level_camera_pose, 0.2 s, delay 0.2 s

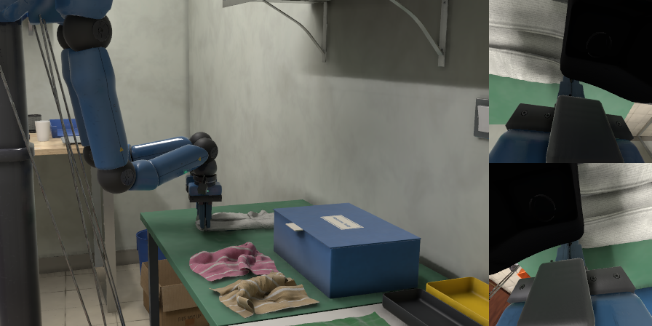R -117 509 1792, -1 100 5, 99 0 16, 7. L -135 508 1900, 1 100 -6, -99 0 -17, 5. Base. Camera 1334, 0 18 98, 100 0 0
R471627698499600505599500516007 L466627725501600494401500483005 B500500500

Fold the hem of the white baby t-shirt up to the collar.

R473620699499600505599500516008 L468620725501600495401500483001
